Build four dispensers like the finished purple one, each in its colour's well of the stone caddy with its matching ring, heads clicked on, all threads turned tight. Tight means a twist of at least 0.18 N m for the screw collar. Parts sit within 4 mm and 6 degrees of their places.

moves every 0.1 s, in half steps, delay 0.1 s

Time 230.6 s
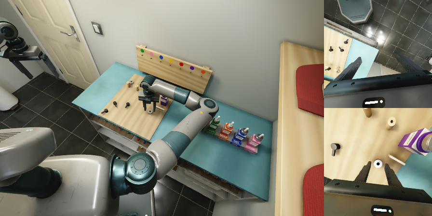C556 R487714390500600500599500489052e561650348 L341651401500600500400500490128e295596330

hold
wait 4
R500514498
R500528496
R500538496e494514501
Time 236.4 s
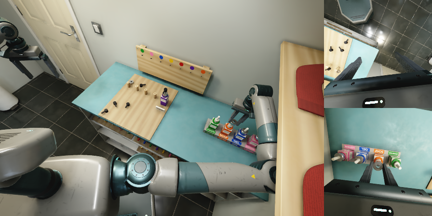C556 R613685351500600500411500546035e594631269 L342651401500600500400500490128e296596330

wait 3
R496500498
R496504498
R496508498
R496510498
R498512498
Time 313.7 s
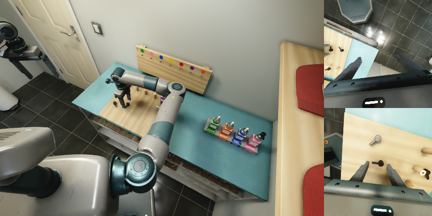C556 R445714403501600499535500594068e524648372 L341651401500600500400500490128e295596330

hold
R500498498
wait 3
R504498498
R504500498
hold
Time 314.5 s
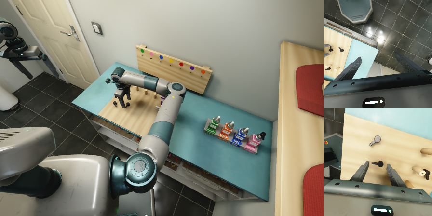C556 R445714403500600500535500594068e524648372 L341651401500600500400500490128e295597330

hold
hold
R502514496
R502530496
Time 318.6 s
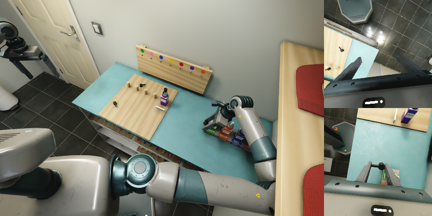C556 R572684346472595513543500590049e593629253 L342651401500600500400500490128e296597330

R668464467505504509500e500506498
R667464471503502508500
R667464475503502506500
R663470479504502504500
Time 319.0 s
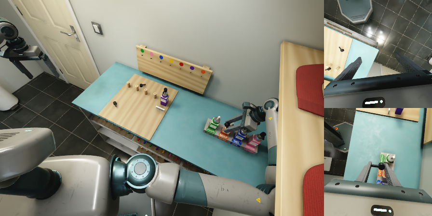C556 R600679340466593516544500590049e592630250 L342651401500600500400500490128e296596330

R654478482504502504500
R630500486
R601522489e509508575
R563534494
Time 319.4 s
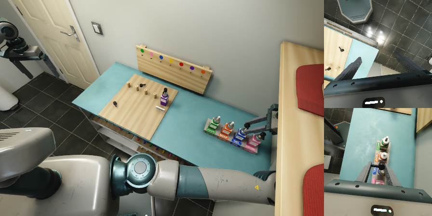C556 R626677337463591519545500589049e594630263 L342651401500600500400500490128e295596330

R534534497
R512522499
hold
hold
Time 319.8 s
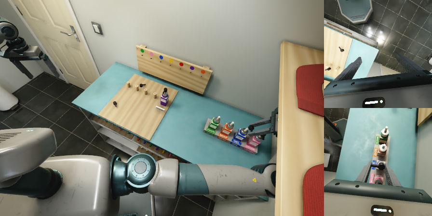C556 R630681337464591518545500589049e594631266 L342651401500600500400500490128e296597330

hold
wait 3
R496498500
hold
hold
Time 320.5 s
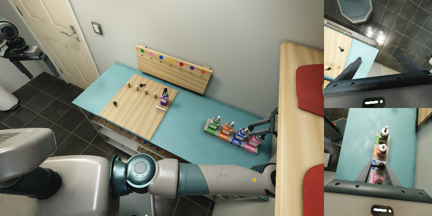C556 R630682337464591518545500589049e594631266 L342651401500600500400500490128e296597330

R496496498
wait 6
R500502500
R500508500500502500500
R500510500
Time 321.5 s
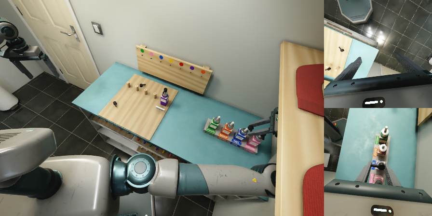C556 R630682338464591518545500589049e594631266 L342651401500600500400500490128e296597330

R500508500
R498504500
R494500499
R492498501
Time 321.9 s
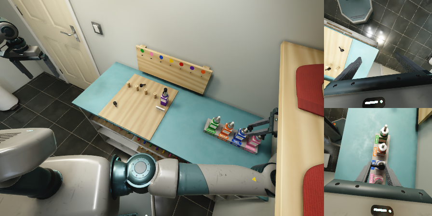C556 R630684338464591518546500589049e594631266 L342651401500600500400500490128e296597330

R492498501500500498500
R494500499493500487500
R494502497486500473500
R496502498481500462500
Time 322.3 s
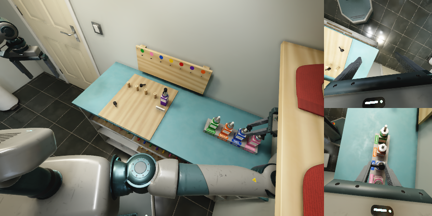C556 R630684338466592518546500589049e594631265 L342651401500600500400500490128e296597330

R496502498478500458500
R498502498478498458500
R498504498478500458500
R500506498485500470500
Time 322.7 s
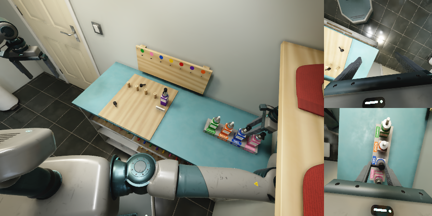C556 R629684338490599505546500589049e594628262 L341651401500600500400500490128e296597330

R500508498491500483500
hold
hold
hold
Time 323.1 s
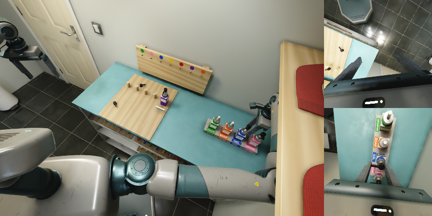C556 R630685338500600501546499589049e594627261 L341651401500600500400500490128e296596330

hold
R498514498
R498522496
R498528496
R498532496
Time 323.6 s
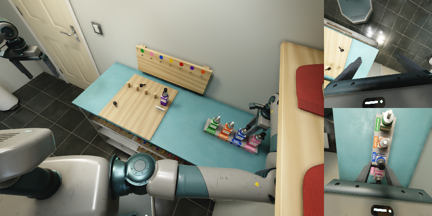C556 R630685338501600501546499589049e594627261 L341651401500600500400500490128e296596330

R498534496
R498534496
hold
hold
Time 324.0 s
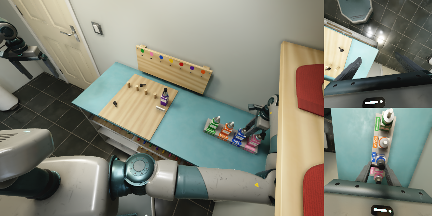C556 R630687338501600502546498589049e593627260 L341651400500600500400500490128e296597330

R498516496e503510512
R498506496
R498504496
hold
R498504496
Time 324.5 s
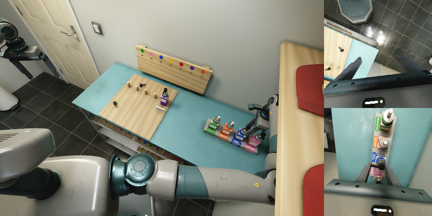C556 R630686338501600501546499589049e594628261 L341651401500600500400500490128e296597330

hold
hold
hold
R498498498500500500500
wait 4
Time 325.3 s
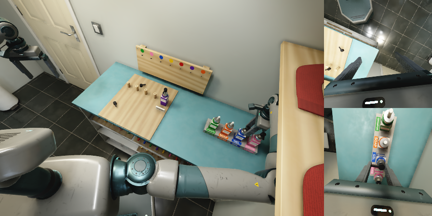C556 R630686338500600501546499589049e594628261 L342651401500600500400500490128e296596330

hold
R498496498
hold
R498496498500500500512
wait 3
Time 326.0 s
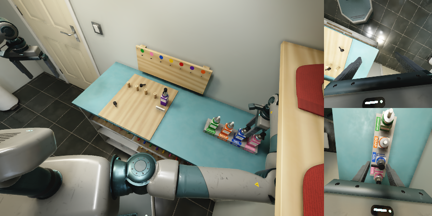C556 R630686338500600501546499589061e594628261 L342651401500600500400500490128e296596330

hold
R498486498
R498466498498500500500
R484452503
R459452510
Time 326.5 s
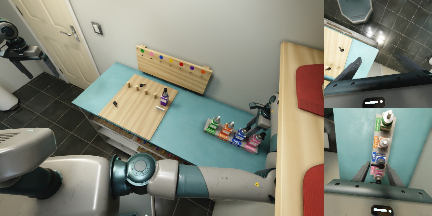C556 R630684338500600500546500589061e594628261 L342651401500600500400500490128e296596330

R424464523500502500500
R386478534500504500500
R360488544500508502500e502508518
R343494548500512502500
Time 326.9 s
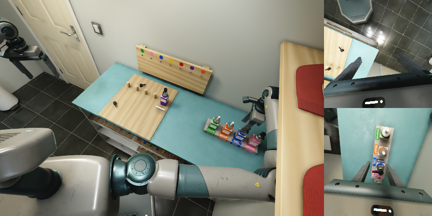C556 R617678343501600500547500588061e594627262 L342651401500600500400500490128e296596330

R335496551500514502500
R333498553500516502500
R331498553500516502500
R331498553500516502500
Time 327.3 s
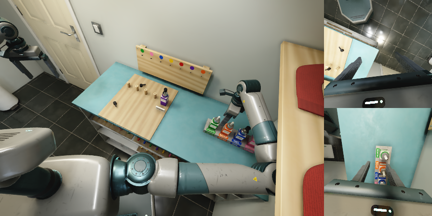C556 R592678352501600500554500584061e594628267 L342651401500600500400500490128e296596330

R331498553500516502500
R331498553500516502500
R331498553502516502500
R333498551502516502500
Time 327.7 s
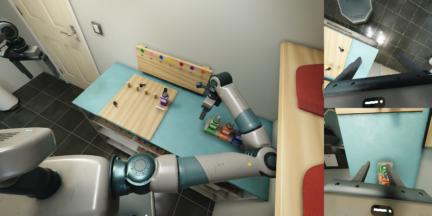C556 R561678362501600500562500578061e593631286 L342651401500600500400500490128e296596330

R333498551500516502500
R333498551500516502500e460524653
R333498553500518500500e448520658
R333496553500518500500e435514659
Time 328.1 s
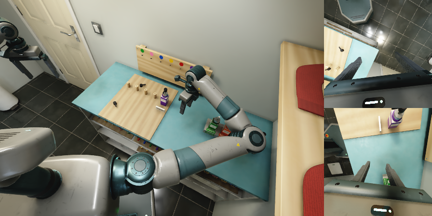C556 R535678371500600500569500572061e588635309 L342651401500600500400500490128e296596330

R333496553500516500500e426510656
R333496551500516502500e414494651
R333498551502516502500e405480642 Le504498504
R333498551502516500500e397466635 Le504502504
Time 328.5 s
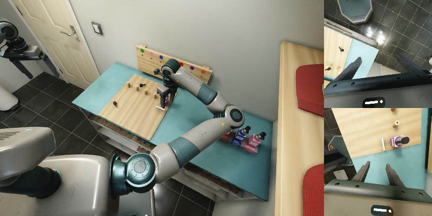C556 R508678380500600499576500566061e575635334 L342651401500600500400500490128e295596330

R333498551502516500500e386466630
R335496551502516500500e381456620
R335496553502518502500e374462611
R335496553502518502500e364470604
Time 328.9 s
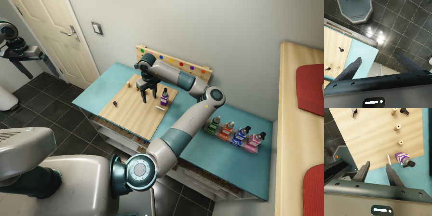C556 R485678387501600499580500559061e561630349 L341651401500600500400500490128e296596330

R335502551502516502500e355480597
R335510551502516500500
R337520552502516500500
R341534552502516502500
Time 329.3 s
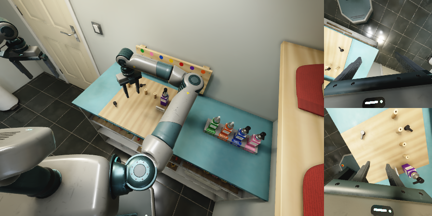C556 R458679396501600499586500551061e539626365 L341651401500600500400500490128e295596330

R347556548502516502500
R357576545502514502500
R380600539502512502500
R405618532502510502500
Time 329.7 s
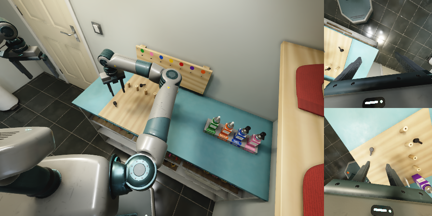C556 R431690405501600499590500543061e510631377 L341651401500600500400500490128e295596330

R436622520
R461614513502504502500
R481592506
R494566501
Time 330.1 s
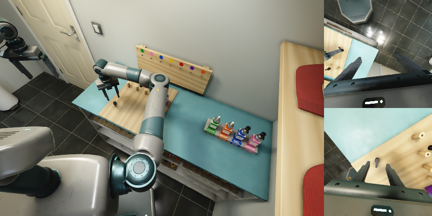C556 R422707408500600499592500540061e502639378 L341651401500600500400500490128e295596330

R498540500
hold
R502508498
hold
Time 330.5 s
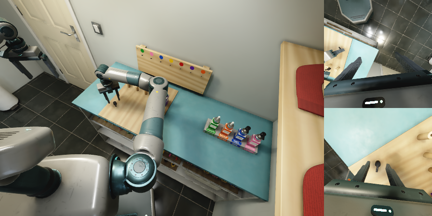C556 R421713408500600500592500540061e501644378 L341651401500600500400500490128e295596329

hold
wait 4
R504498496
hold
hold
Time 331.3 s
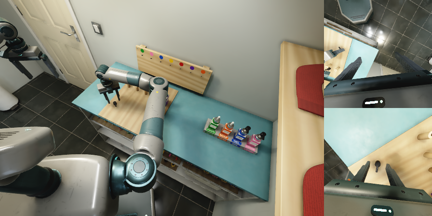C556 R422714408500600500592500540061e502645378 L341651401500600500400500490128e295596329

R504498498
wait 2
R502500498
R502514496
R502530496
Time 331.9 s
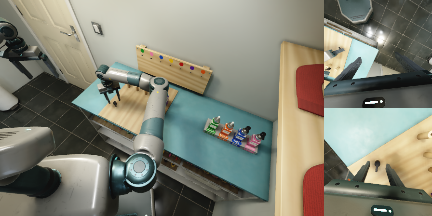C556 R422714408500600500592500540061e502645378 L341651401500600500400500490128e295596330

R502540496
R502540498
R502530498
hold
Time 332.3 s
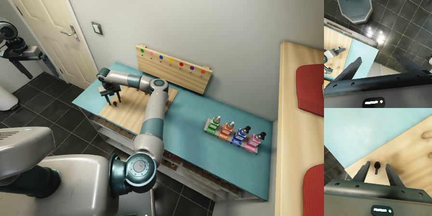C556 R422720408500600500592500540061e502648378 L341651401500600500400500490128e295596330

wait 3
R502498498500500500460
R502498498500500500460
R502498498500500500460
hold
hold
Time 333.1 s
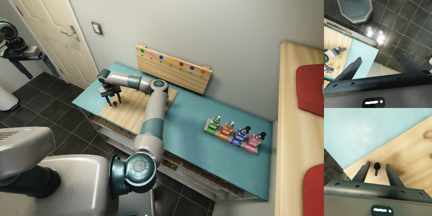C556 R422721408500600500592500540061e502649377 L341651401500600500400500490128e295596329

hold
R500498498500500500460
R500498498500500500477
hold
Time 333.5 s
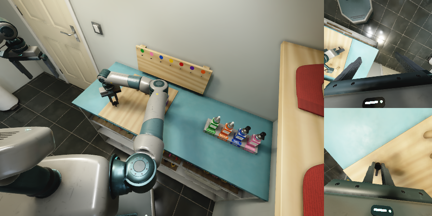C556 R422721408500600500592500540023e502649377 L341651401500600500400500490128e295596329

hold
R506484497
R515462493
R539444485502502500500
R577438475502506500500
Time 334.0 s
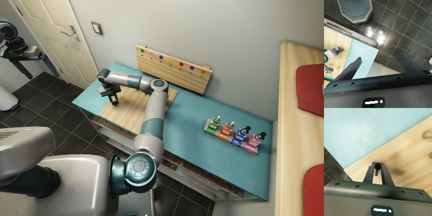C556 R423718408500600500592500540023e504646377 L341651401500600500400500490128e295596330

R616444462504510500500
R643450455504514502500
R657458450506516503500e657476446
R661462446508520503500e663474432
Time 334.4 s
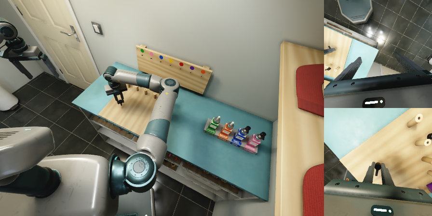C556 R441710402499600503594500535023e526642372 L341651401500600500400500490128e295596330

R663464446510524503500
R663464446510524503500
R663464446510526501500
R665464447510526501500
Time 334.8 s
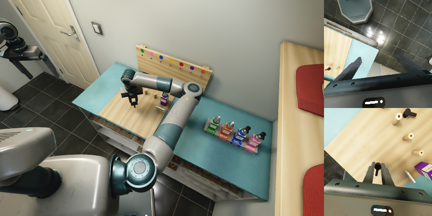C556 R463705395498600508597500525023e546639362 L341651401500600500401500490128e295597329

R665464447510526501500
R665462447510524501500e627480363
R663464446510524501500
R663462446510524499500
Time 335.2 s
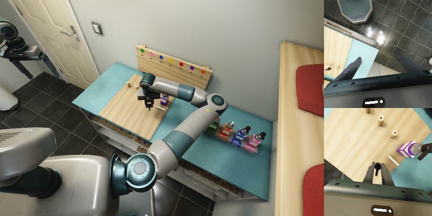C556 R490699387498599515599500511023e569637342 L341651401500600500400500490128e296597330

R661464446510526499500
R661462446510526499500
R663464446510526499500
R663462448512526497500
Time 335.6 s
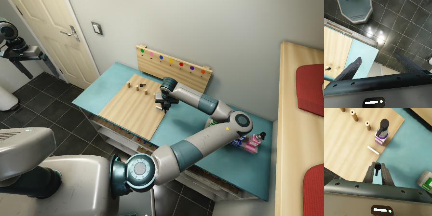C556 R516693379500598521600501497023e585634316 L342651401500600500400500490128e295596330

R663464446512526497500
R663462446512524495500
R663462446510524495500e520498345
R663462446510524495500e511504354
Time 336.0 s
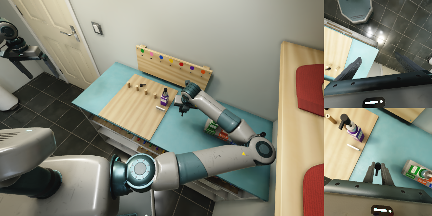C556 R543688371504596527599501483023e593633287 L342651401500600500400500490128e296596330

R663462446510526497500e500508365
R663462446512526495500e495510377
R663462446510526495500e490508389
R666462445510524495500e487508402
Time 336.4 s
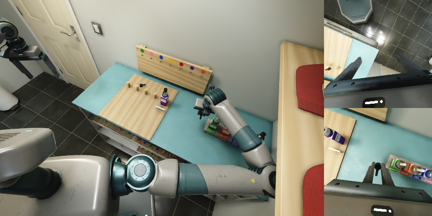C556 R573681362510594532595501468023e594634259 L342651401500600500400500490128e296596330

R661464446509522495500e487506417
R655470448509518495500e486506432
R639486452507514495500e487506445
R612510460e490506459
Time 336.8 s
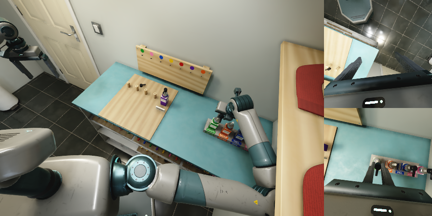C556 R596677355515592535591501458023e592635249 L342651401500600500400500490128e296596330

R577526471502506496500e492504473
R544532482e495508486
R519526492e499504494
hold
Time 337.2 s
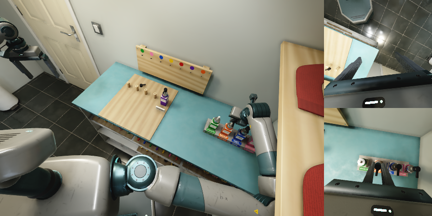C556 R612680350518591536589500454023e590636243 L342651401500600500400500490128e296596330

R500506496
hold
hold
hold
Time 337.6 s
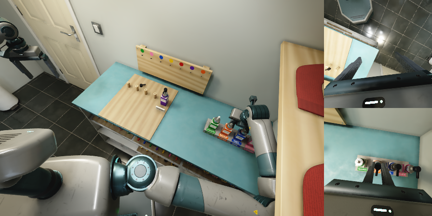C556 R612682350519591536589500454023e590636242 L342651401500600500400500490128e296597330

hold
hold
R496496498
hold
R496496498
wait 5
R498502502500496500500
R498506504500494500500
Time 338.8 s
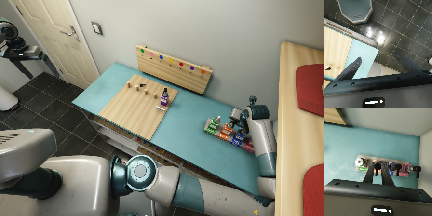C556 R612682350519591536589500455023e590636242 L342651401500600500400500490128e296597330

R498510504
R498508500
R500504500
R500500500
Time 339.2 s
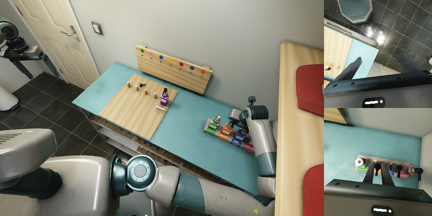C556 R612683350518591536590500457023e590636242 L342651401500600500400500490128e296597330

R502498502
R502498504498500502500
R502500504487500507500
R500502502473500514500
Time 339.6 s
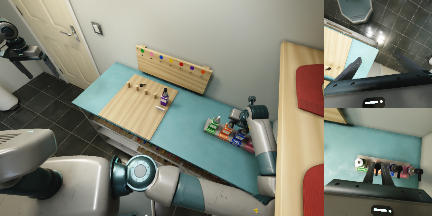C556 R612684351517592536590500457023e590636243 L342651401500600500400500490128e296597330

R498502502462500517500
R498504500456500520500
R498504498456500520500
R496506498458500520500
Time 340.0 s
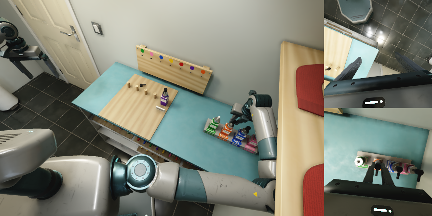C556 R613684351508598517590500457023e593634255 L342651401500600500400500490128e296597330

R496506496469500515500
R496508496
hold
hold
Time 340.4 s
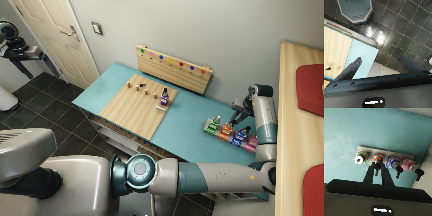C556 R612685351500600500590500457023e594632269 L342651401500600500400500490128e296597330

hold
hold
hold
R498512498
R498520496
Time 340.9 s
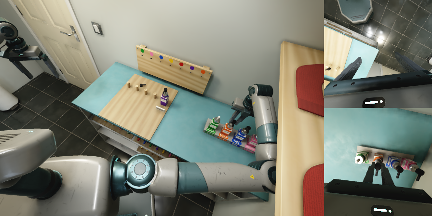C556 R612685351500600500590500457023e594633269 L341651401500600500400500490128e296597330

R498526496
R498532498
R500530498
R498528498
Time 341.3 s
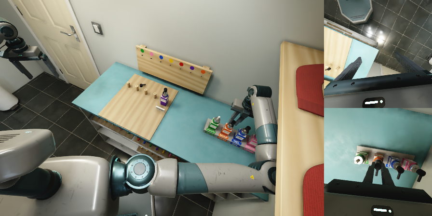C556 R612686351500600500590500457023e594632269 L341651400500600500400500490128e296597330

hold
hold
R500516496
R500504496
